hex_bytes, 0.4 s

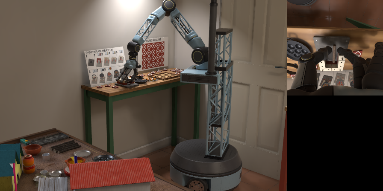R -113 708 3231, -12 99 8, -73 -3 -68, 16, tips 0 -22 175, 30 120 161, 0 17 176, -30 116 164. Base. Camera 770, 0 25 97, 100 0 0

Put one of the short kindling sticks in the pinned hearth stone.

800800800800800800DEE8007E381180085F7B280083D81F8008667A7800800800
